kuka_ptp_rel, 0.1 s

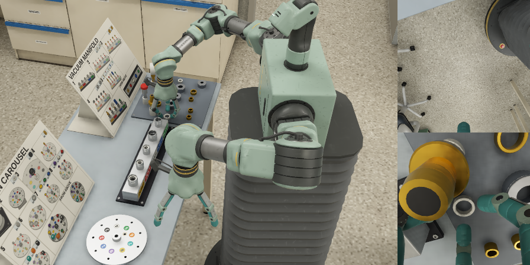R joints 65 62 -87 108 -134 91 -6, 423 -343 883, -1 0 -100, -89 -46 0, 34, tips 0 -25 146, 22 13 147, -21 12 147. L joints -9 126 11 130 -85 80 -72, 326 359 1162, 0 0 -100, 0 -100 0, 142, tips 0 82 147, 71 -41 147, -71 -41 147. Torso joints 456. Base. Camera 298 1178 2190, 0 -73 -68, -100 -1 1

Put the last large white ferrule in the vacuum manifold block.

R: PTP_REL {A1 -0.10, A2 -0.11, A3 -0.01, A4 -0.26, A5 0.01, A6 -0.16, A7 -0.06}
R: GRIP(34.3)
